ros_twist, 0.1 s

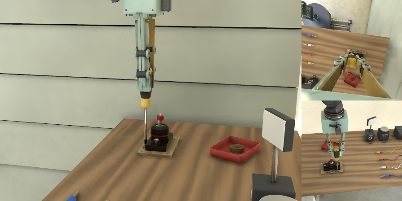R 699 -395 1039, 0 0 -100, 100 0 0, 30. Camera -237 -620 1234, 94 21 -25, 22 -98 0

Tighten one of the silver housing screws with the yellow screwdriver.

twist: {linear: {x: -0.002, y: 0.011, z: 0.046}, angular: {x: 0.00, y: 0.00, z: 0.51}}
gripper: {position: 0.021}
